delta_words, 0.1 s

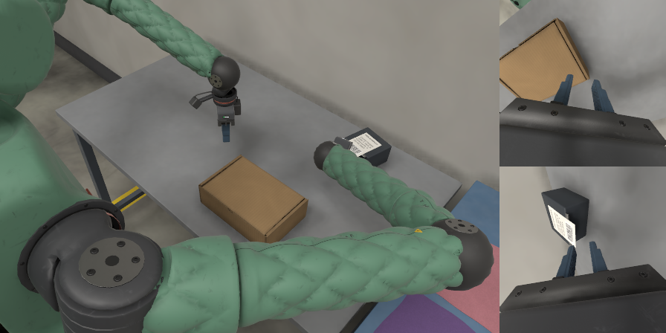R 303 947 971, 38 64 67, -37 77 -52, 26. L -68 840 958, -1 100 -1, -10 0 99, 36. Base. Camera 1052, 0 72 70, 100 -1 0

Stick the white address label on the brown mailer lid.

R right 10 down 7 away 4 tipaway 6 ccw 1 tipright 5 L right 0 B500500500
